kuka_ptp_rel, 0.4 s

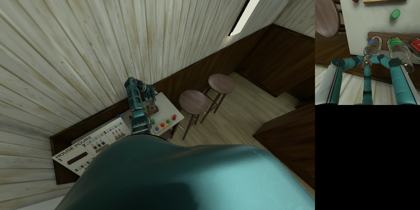R joints 8 34 70 -53 -100 -86, 565 -186 1028, 13 -24 -96, 34 92 -19, 21, tips 0 -19 151, 16 9 150, -16 9 151. Torso joints 835. Base. Camera 93 -29 1715, 47 -22 -85, -41 -91 0

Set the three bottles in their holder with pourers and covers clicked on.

PTP_REL {A1 0.00, A2 -0.19, A3 -2.59, A4 0.35, A5 1.67, A6 2.22}
GRIP(6.4)
SET_thumb({thumb_x 0.0, thumb_y -2.1, thumb_z 1.1})
SET_index({index_x 1.9, index_y 2.1, index_z 1.9})
SET_middle({middle_x -3.0, middle_y 1.0, middle_z 2.5})
